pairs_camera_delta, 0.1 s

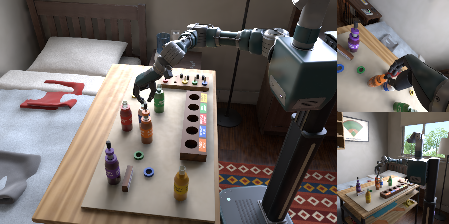R -90 -49 1158, -1 78 63, -100 1 -3, 12, tips 15 34 124, 24 61 125, 6 62 125, -10 43 56, -22 42 51. Base. Camera 934, 2 -78 -63

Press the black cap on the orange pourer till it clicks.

position x=+0 y=+0 z=+0 grip=-7 thumb thumb_x=+0 thumb_y=+2 thumb_z=+1 index index_x=+0 index_y=-5 index_z=+1 middle middle_x=+1 middle_y=-5 middle_z=+1 ring ring_x=+0 ring_y=-3 ring_z=+10 little little_x=+1 little_y=-3 little_z=+8 | base forward=+0 left=+0 turn_left=+0.0
